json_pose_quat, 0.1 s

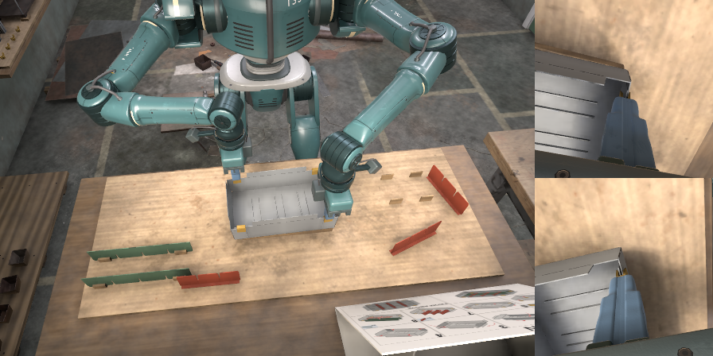R 407 -112 104, 1 0 -100, -100 -3 -1, 0. L 541 97 104, 2 0 -100, 100 4 2, 0. Base. Camera 979 -67 833, -60 3 -80, 9 100 -2
{"right": {"position": [0.407, -0.112, 0.104], "rotation": [0.005, -0.718, 0.696, -0.005], "gripper": 0.000}, "left": {"position": [0.541, 0.097, 0.104], "rotation": [0.005, 0.695, 0.719, 0.006], "gripper": 0.000}, "base": [0.000, 0.000, 0.000]}

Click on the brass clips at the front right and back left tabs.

{"right": {"position": [0.407, -0.113, 0.113], "rotation": [-0.002, -0.718, 0.696, -0.002]}, "left": {"position": [0.542, 0.097, 0.113], "rotation": [-0.002, 0.695, 0.719, 0.001]}}
